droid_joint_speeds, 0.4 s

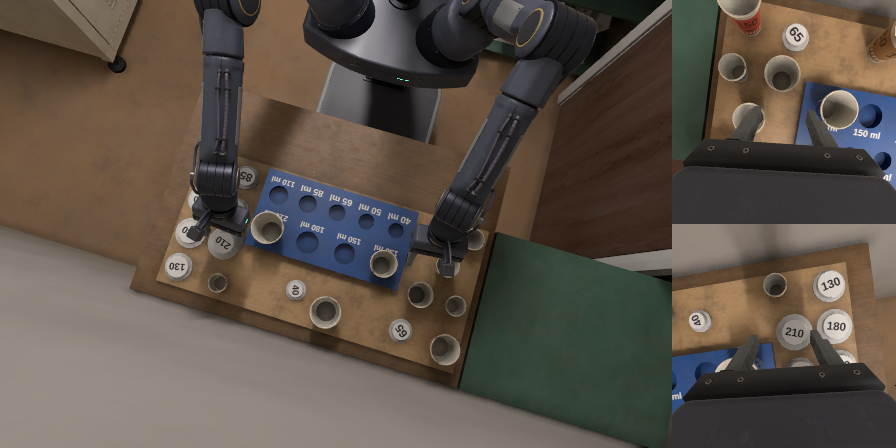R joints 1 52 3 60 -33 46 19, 713 -232 110, 42 -4 -91, -8 -100 0, 74. L joints -7 42 -9 81 -25 35 20, 639 226 106, 40 3 -92, 8 -100 1, 65. Torso joints 527. Base. Camera 761 45 1119, -15 -4 -99, -29 96 0

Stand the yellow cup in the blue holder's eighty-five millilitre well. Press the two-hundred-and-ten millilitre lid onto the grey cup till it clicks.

[0.11, 0.31, 0.00, -0.35, 0.08, 0.16, -0.09, 0.38, 0.25, -0.05, 0.03, 0.00, 0.09, 0.08, -0.20, 0.41, 0.000, 0.000, 0.000, 0.000]
